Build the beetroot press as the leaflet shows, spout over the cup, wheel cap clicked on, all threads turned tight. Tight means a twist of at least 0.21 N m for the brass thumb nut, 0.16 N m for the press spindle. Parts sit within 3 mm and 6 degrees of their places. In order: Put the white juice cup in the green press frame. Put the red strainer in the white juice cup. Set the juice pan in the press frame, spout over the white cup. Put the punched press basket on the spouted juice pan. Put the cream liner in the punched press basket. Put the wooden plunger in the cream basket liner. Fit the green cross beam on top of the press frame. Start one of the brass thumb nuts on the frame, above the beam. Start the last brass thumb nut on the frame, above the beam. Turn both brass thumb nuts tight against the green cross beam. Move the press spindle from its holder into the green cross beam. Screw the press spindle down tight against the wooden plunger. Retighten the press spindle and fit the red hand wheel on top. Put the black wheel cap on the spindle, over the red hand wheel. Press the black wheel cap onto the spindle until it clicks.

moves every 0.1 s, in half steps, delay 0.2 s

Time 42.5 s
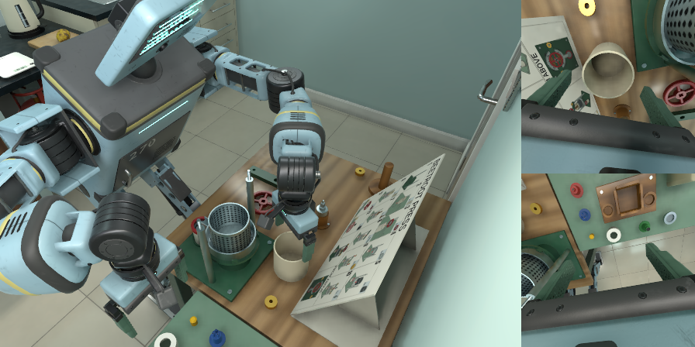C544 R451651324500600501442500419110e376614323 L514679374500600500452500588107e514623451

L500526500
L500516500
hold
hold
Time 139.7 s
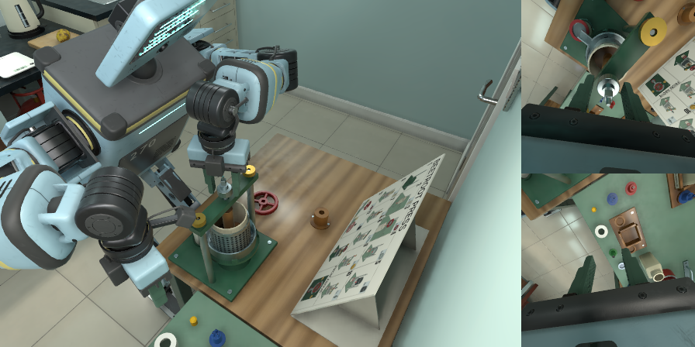C544 R452640324500600499567499425041e376600327 L477642382499600499600501500043e508605450

L503500499500390500500
L500502500500390500500e498486506
L500500500500388500500
L500498500500390500500e496484505
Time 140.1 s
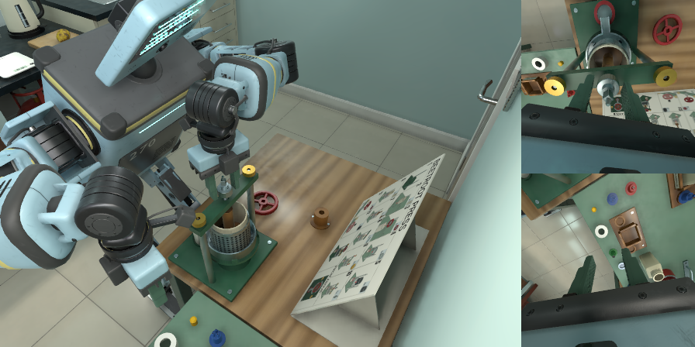C544 R452640324500600499567499425041e376600327 L477642382500600500559501581043e507602451

L500500500500390500500
L500500500500390500500e493478506
L500500500500390500500
L500498500500388500500
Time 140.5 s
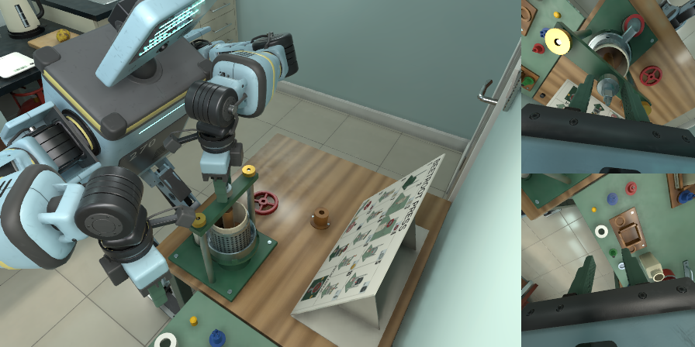C544 R452639324500600499567499425041e376600327 L477642381500600500479500598043e506598452

L500500500500392500500
L500500500500396500500
L500500500500396500500e494484504
L498500499500394500500
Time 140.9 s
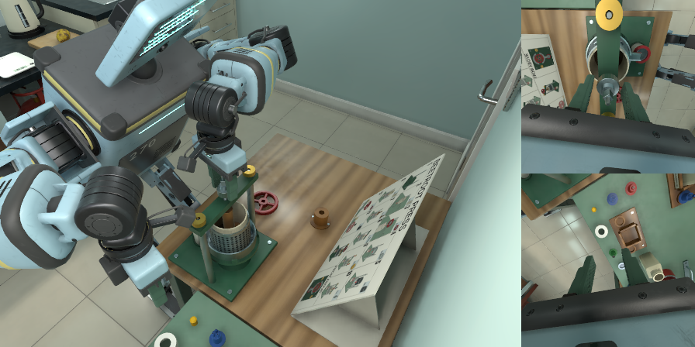C544 R452639324501600499567499425041e376600327 L477642382500600500414500552043e505595453

L500500500500392500500e490478505
L500500500499390502500
L500498500500390500500e489476506
L500500500500390500500
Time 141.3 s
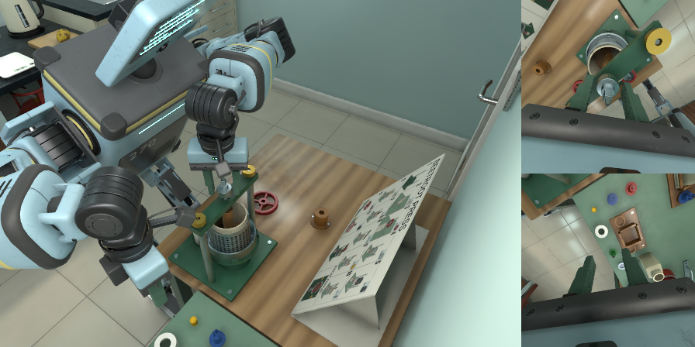C544 R452639324500600499567499425041e376600327 L477642381499600500404499472043e503591454

L500500500500390500500e486474508
L502502501500388500500
L500500500500388500500e483474506
L500500500500390500500
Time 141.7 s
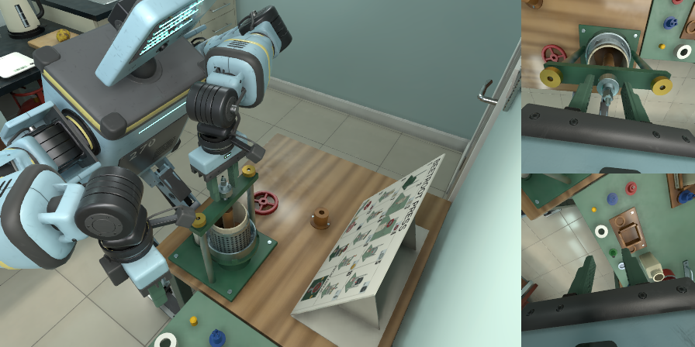C544 R452640324500600499567499425041e376600327 L477642381499600500458500409043e500585455

L500498500500390500500e479472509
L500500500500390500500
L500500500500390500500e476474506
L500500500500390500500
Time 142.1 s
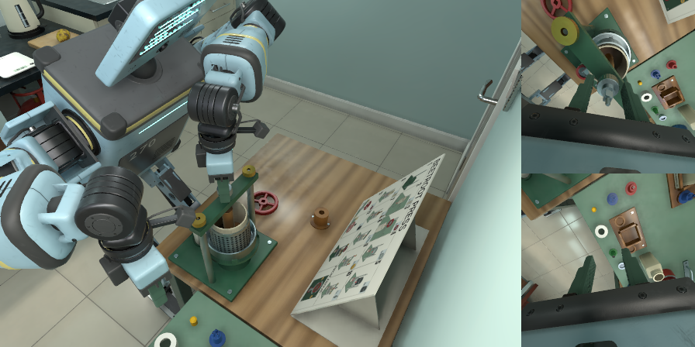C544 R452639324500600499567499425041e376600327 L477642382499600500539501408043e496580456

L500498500500416500500
L500500500500460500500
hold
hold
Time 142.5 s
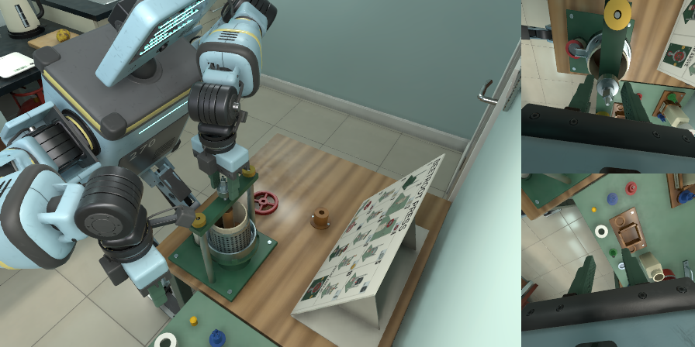C544 R452639324501600499567499425041e375600327 L477642381498600500578501438043e492576457

hold
L500500500500500500460
L500500500500500500460
L500500500500500500460
L500500500500500500469
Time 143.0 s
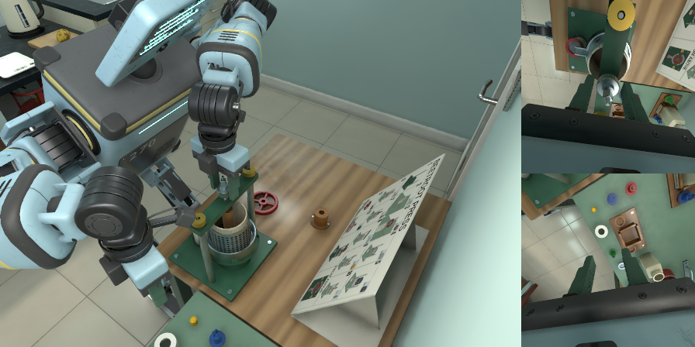C544 R452639324500600499567499425041e376600327 L477642381498600500578501438031e492576457

hold
hold
L500500500500526500500e518516498
L500500500500570500500e552554492
L500500500500600500500
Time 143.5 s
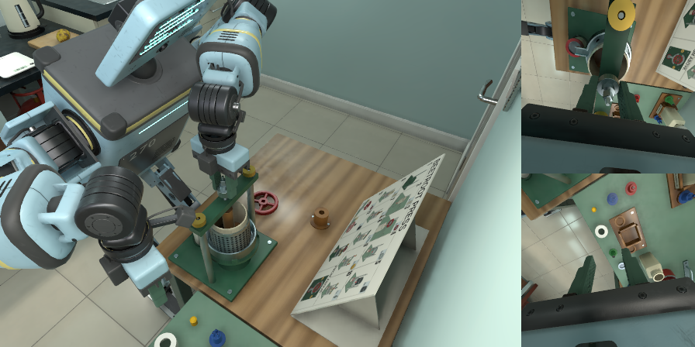C544 R452639324501600499567499425041e375600327 L477642381499600500568501426031e494577457

L500500500499610502500
L500500500499610502500
L500500500499610502500
L500500500500610500500e513526494
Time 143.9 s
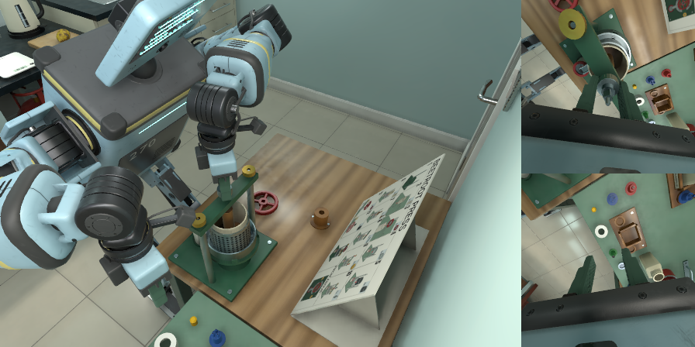C544 R452639324501600499567499425041e375600327 L477642381499600500502500400031e502588455

L500500500500610500500
L500500500500610500500e508520495
L500500500500610500500
L500500500500608500500e505512498
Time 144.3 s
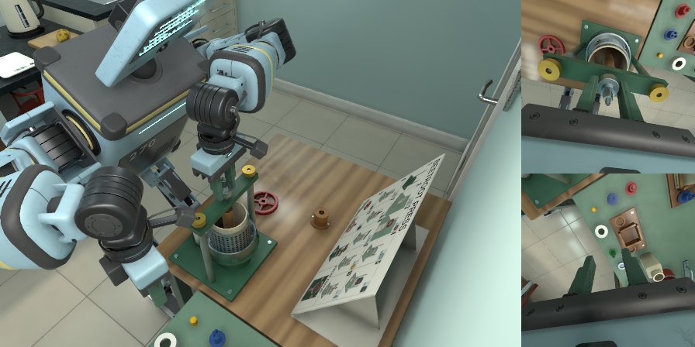C544 R452639324501600499567499425041e375600327 L477642381499600500420500439031e505593453

L500500500500606500500e503506499
L500500500500604500500
L500500500500606500500e506516496
L500500500500610500500
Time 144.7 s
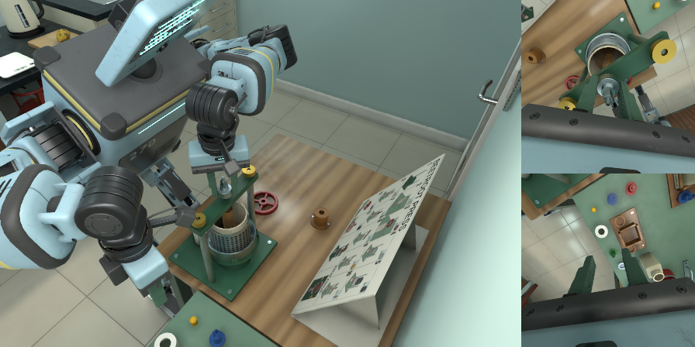C544 R452639324501600499567499425041e375600327 L477642381500600500400500505031e506597452

L500500500500610500500e504516495
L500500500500610500500
L500500500500610500500
L500500500500610500500e503512497
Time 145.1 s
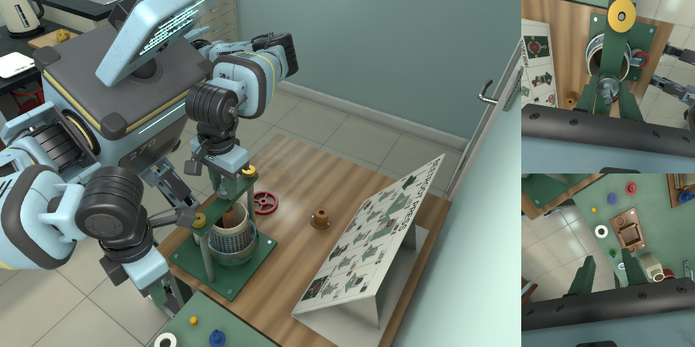C544 R452640324500600499567499425041e376600327 L477643381500600500437500578031e507601451

L500500500500612500500
L500500500500612500500
L500500500500610500500e503516497
L500500500500610500500
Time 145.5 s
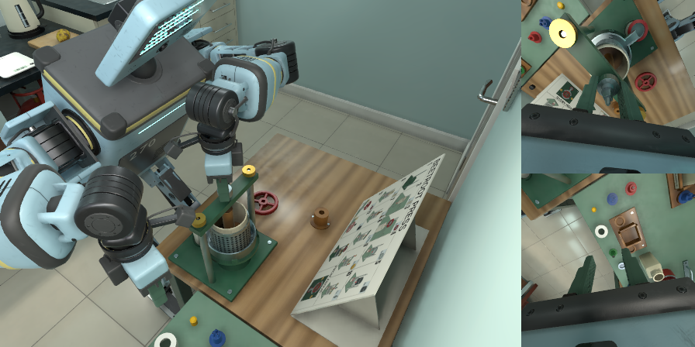C544 R452639324500600499567499425041e375600327 L477643381499600500526501596031e508604450

L500500500500610500500e503512499
L500500500500610500500
L500500500500612500500e501508498
L500500500500612500500
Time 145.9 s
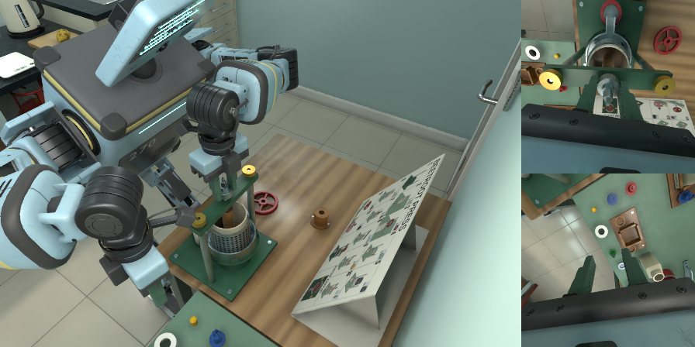C544 R452639324500600499567499425041e376600327 L477643382499600500589501545031e508607450

L500500500500610500500
L500500500500592500500e501510498
L500500500500550500500
L500500500500516500500
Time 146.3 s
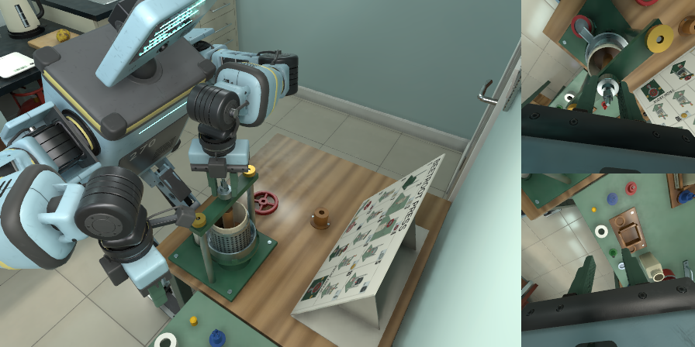C544 R452639324501600499567499425041e375600327 L477643382499600500597501474031e508610449

hold
hold
L500500500500500500512
hold
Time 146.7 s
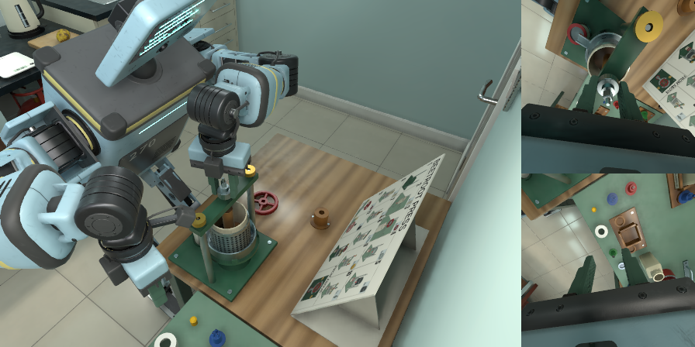C544 R452639324501600499567499425041e376600327 L477643382499600500596501471031e508610449

hold
hold
L499500502500482500500e500480506
L499500502500438500500e501470513
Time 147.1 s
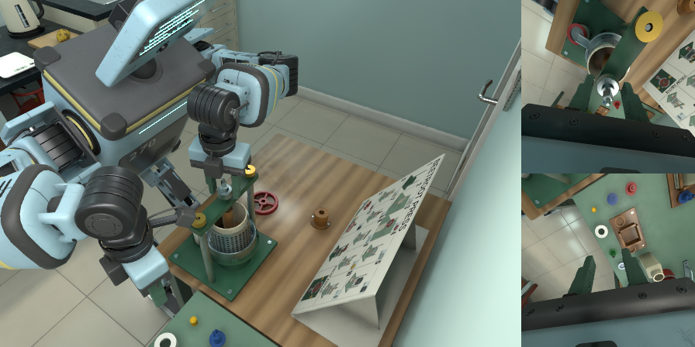C544 R452639324500600499567499425041e376600327 L477643382498600500596501473043e508610449

L500500500500404500500
L500500500500392500500e498482506
L501500498500390500500
L500498500500390500500e498484506
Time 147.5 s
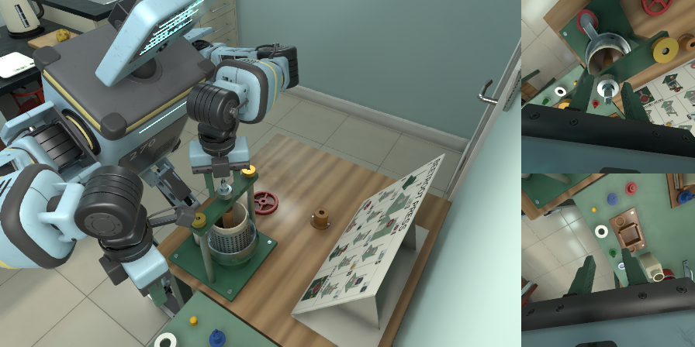C544 R452640324500600499567499425041e376600327 L477643382499600500595501532043e508605451

L500500500500390500500
L500500500500388500500e496480505
L498500499500388500500
L500500500500390500500e494480504
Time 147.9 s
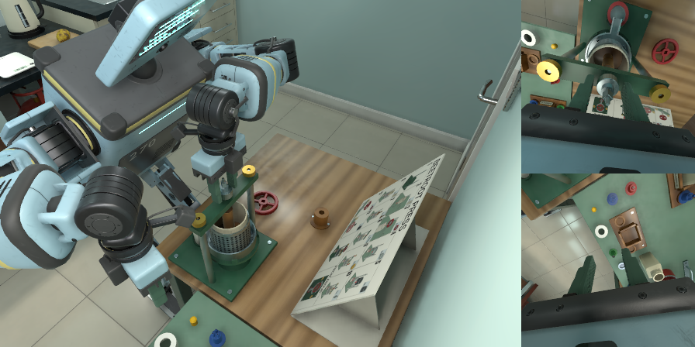C544 R452639324500600499567499425041e375600327 L477643382499600499539501592043e507601452

L500502500500390500500
L500500500500390500500e492480503
L500498500500392500500
L500498500500394500500
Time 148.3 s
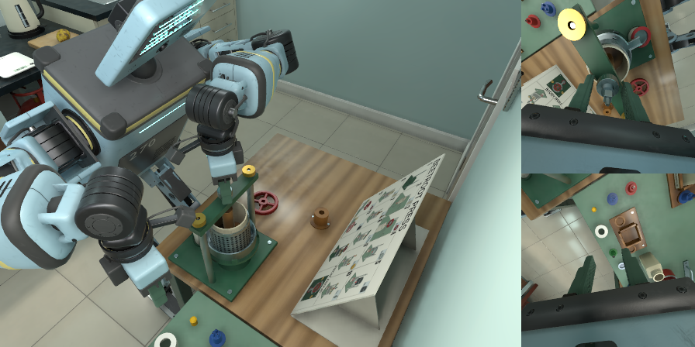C544 R452640324500600499567499425041e375600327 L477643382500600500448500585043e506597453

L500500500500396500500
L500502500500396500500
L501500498500392500500e490482503
L500498500500390500500
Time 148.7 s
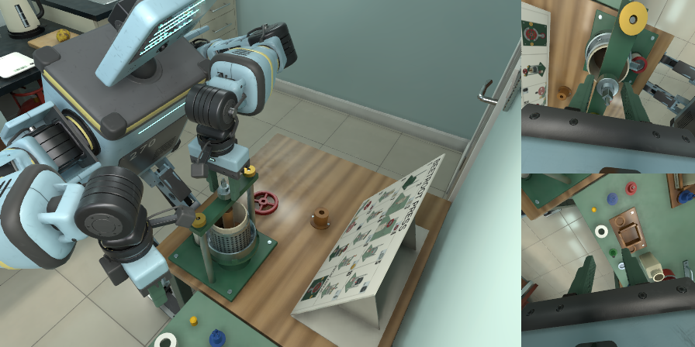C544 R452639324500600499567499425041e375600327 L477643381500600500402500522043e505594453

L500500500499390502500e491478507
L500500500499390502500
L502500501500390500500e487474506
L500500500500390500500
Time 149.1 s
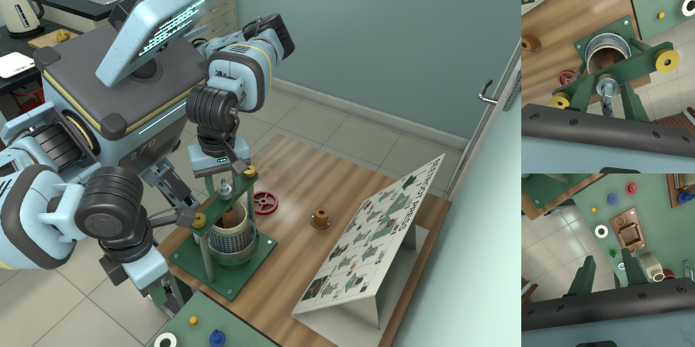C544 R452639324500600499567499425041e376600327 L477643381499600500419499442043e503589454

L500500500500388500500e484474507
L499500502500388500500
L500498500500390500500e480474507
L500500500500390500500
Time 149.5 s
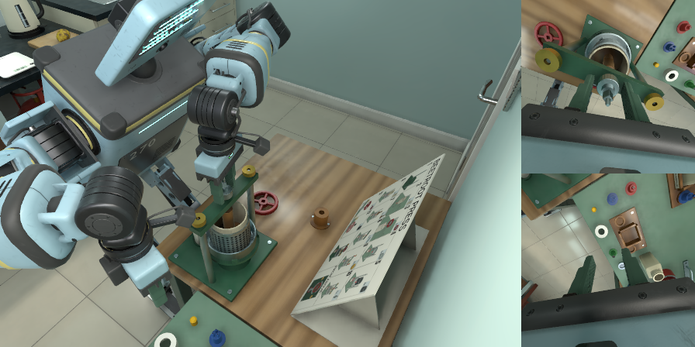C544 R452640324500600499567499425041e376600327 L477643382499600500480500402043e499584455

L498500499500390500500e476472506
L498500499500390500500
L500500500500400500500e474474505
L500500500500442500500
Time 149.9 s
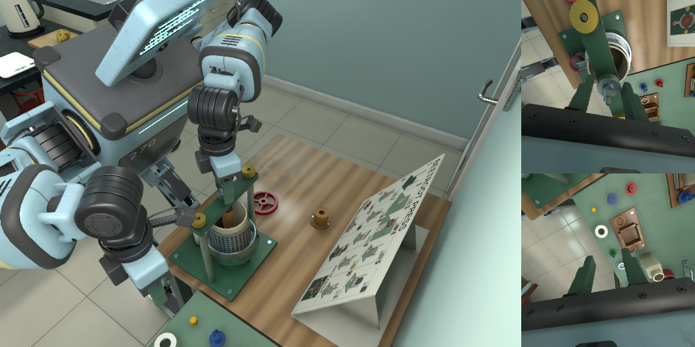C544 R452639324500600499567499425041e375600327 L477643381499600500567501425043e494578456

L500498500500482500500
hold
hold
L500500500500500500460
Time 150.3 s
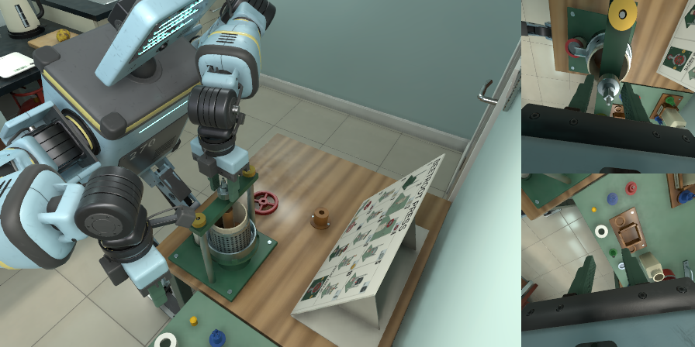C544 R452639324500600499567499425041e375600327 L477643381499600500578501438043e492576457

L500500500500500500460
L500500500500500500460
L500500500500500500469
L500500500500512500500
L499502502500552500500e545544496
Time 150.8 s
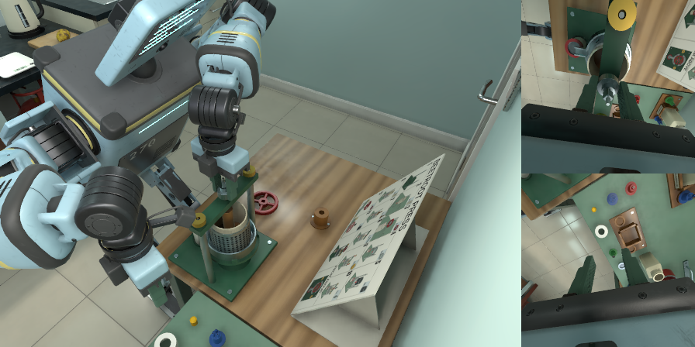C544 R452639324500600499567499425041e375600327 L477643381499600500578501438031e492576457

L500502500500592500500e566572491
L500502500499608502500
L500502500499610502500
L502502501500610500500e517528496
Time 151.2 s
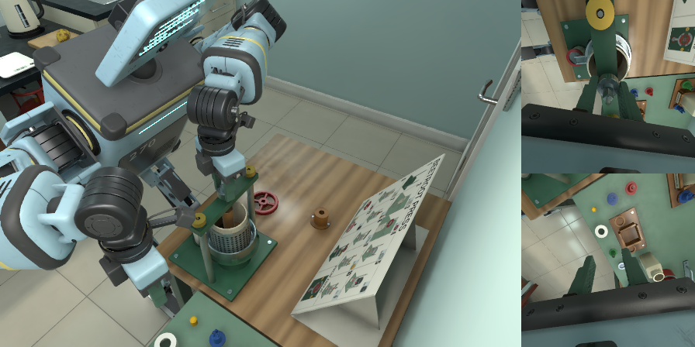C544 R452639324501600499567499425041e375600327 L477643381499600500531500405031e501586455

L502502501500610500500
L500502500500610500500e511524494
L500502500500612500500
L500502500500612500500e508520495
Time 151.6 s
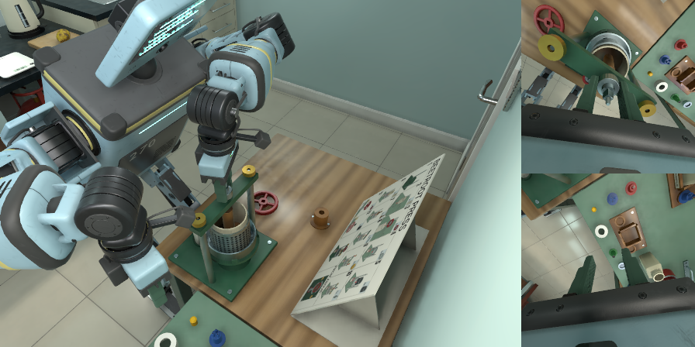C544 R452639324501600499567499425041e375600327 L477643381499600500450500413031e504592454

L502502501500610500500
L502502501500606500500e503508497
L502502501500602500500
L500502500500604500500
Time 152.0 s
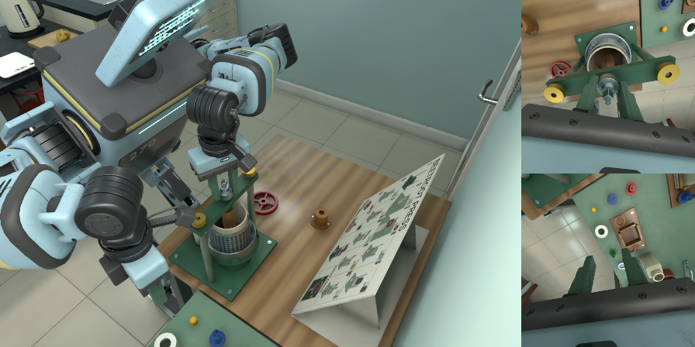C544 R452639324501600499567499425041e375600327 L477644382499600500405499469031e506596453

L500502500500608500500e506518496
L500502500500610500500
L502502501500610500500e505514498
L502502501500610500500
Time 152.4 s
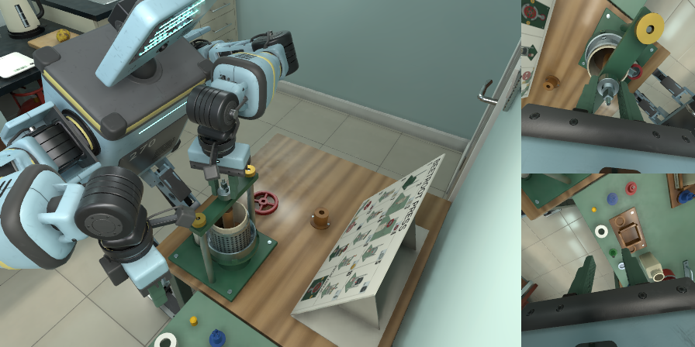C544 R452639324501600499567499425041e376600327 L477644382499600500417500556031e507600452

L500502500500612500500
L500502500500612500500e503514497
L500502500500610500500
L500502500500610500500
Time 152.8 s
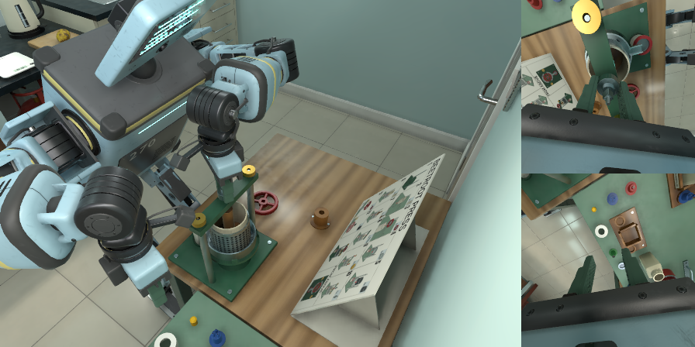C544 R452639324500600499567499425041e375600327 L477644382499600500487500599031e508603451

L500502500500612500500e501512496
L500502500498612499500
L500502500498610499500
L500502500500610500500e503512499
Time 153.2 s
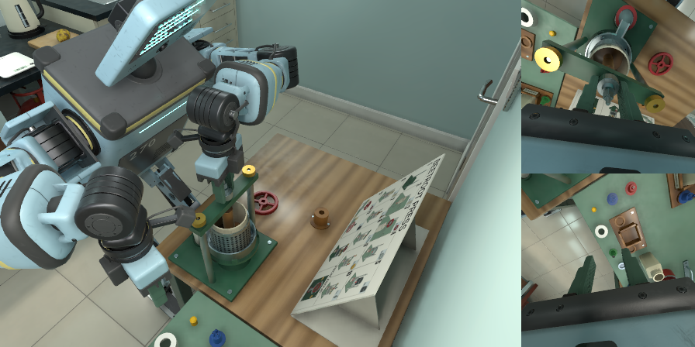C544 R452640324500600499567499425041e376600327 L477644381499600500557501582031e508606450

L500502500500610500500
L500502500500610500500
L500502500500606500500e501508498
L500502500500570500500
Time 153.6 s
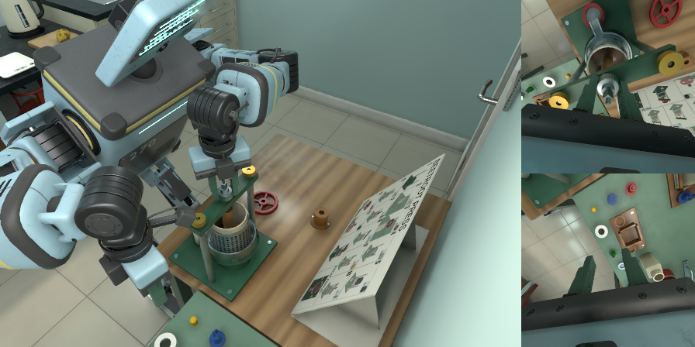C544 R452639324501600499567499425041e375600327 L477644381499600500600501502031e509610449

L500502500500526500500
hold
hold
L500500500500500500512
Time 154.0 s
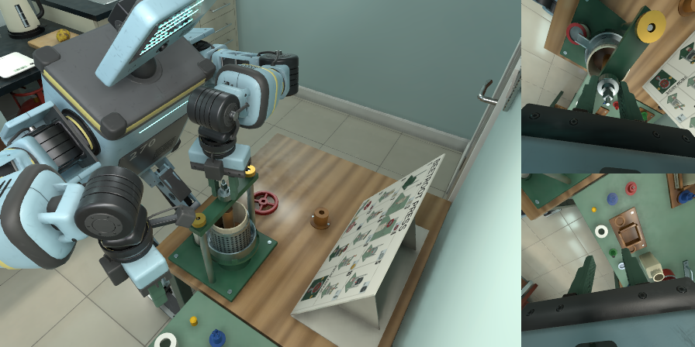C544 R452639324500600499567499425041e376600327 L477644381499600500596501471031e509610449

hold
hold
hold
L500500500500478500500
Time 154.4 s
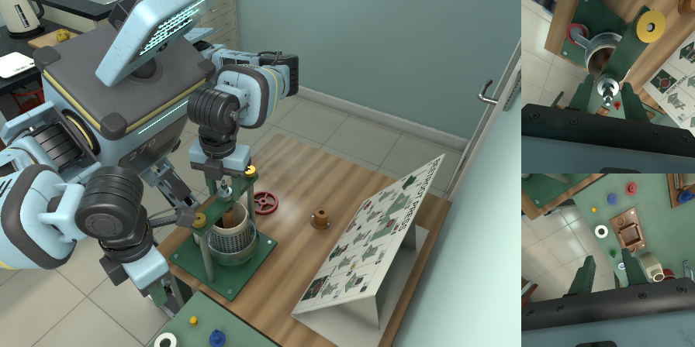C544 R452639324500600499567499425041e376600327 L477645381499600500596501471043e509610449

L500500500500434500500e500474511
L500500500500402500500e498462512
L500500500500392500500
L500500500500390500500
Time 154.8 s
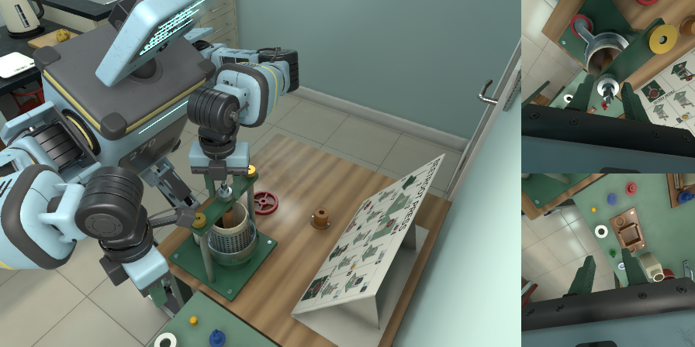C544 R452639324501600499567499425041e375600327 L477645382499600500597501524043e508605450

L500500500500388500500e498484506
L500500500500388500500
L500500500500390500500e496482505
L500500500500390500500
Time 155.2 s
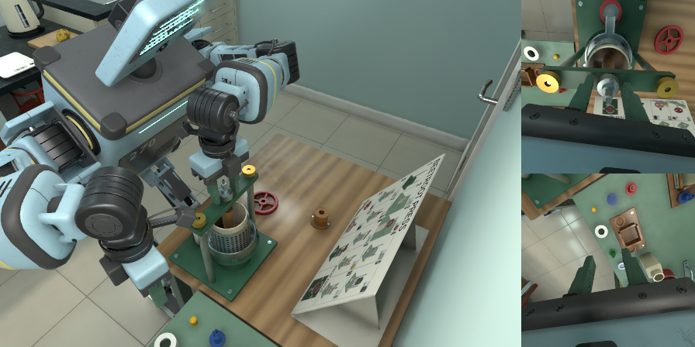C544 R452639324500600499567499425041e375600327 L477645381499600499555501583043e508602451

L500500500500390500500e494480504
L500500500500390500500
L500498500500390500500e492480503
L500500500500392500500
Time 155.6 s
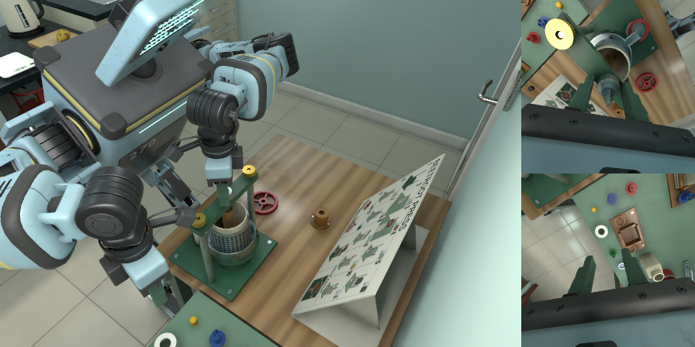C544 R452639324500600499567499425041e375600327 L477645382500600500475500597043e507598452

L500500500500394500500
L501500498500396500500
L500500500500394500500
L500500500500392500500e493482506
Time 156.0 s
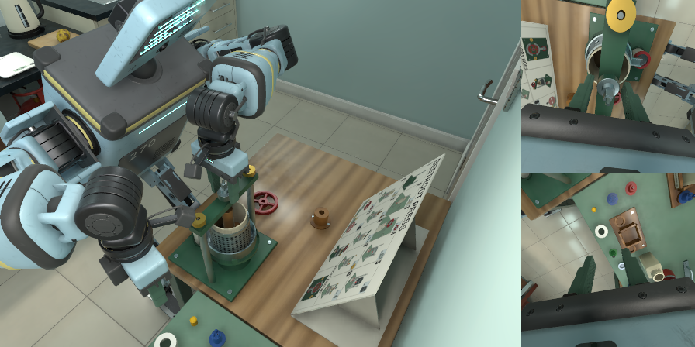C544 R452639324500600499567499425041e375600327 L477645381500600500412500548043e505595453

L500500500500390500500
L500498500499390502500e489474506
L500500500499390502500
L502500501500390500500
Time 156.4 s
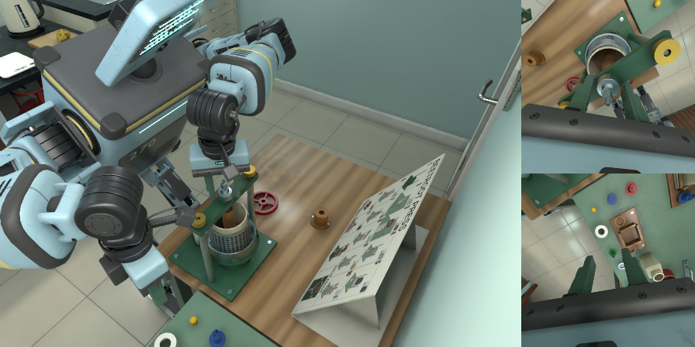C544 R452639324500600499567499425041e375600327 L477645381499600500405499468043e503591454

L500500500500390500500e485476505
L500500500500390500500
L500500500500390500500e481472505
L500500500500390500500
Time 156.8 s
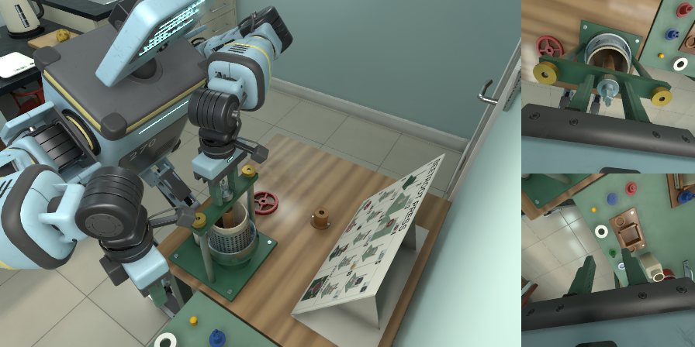C544 R452639324500600499567499425041e376600327 L477645381499600500471500404043e501586455

L499498502500388500500e478472507
L499500502500388500500
L500500500500390500500e474472505
L500500500500404500500
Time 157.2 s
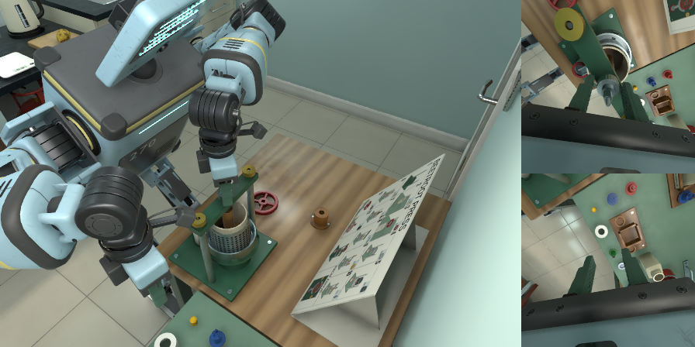C544 R452639324500600499567499425041e376600327 L477645382499600500552501415043e496580456

L500498500500446500500
hold
hold
L500500500500500500460
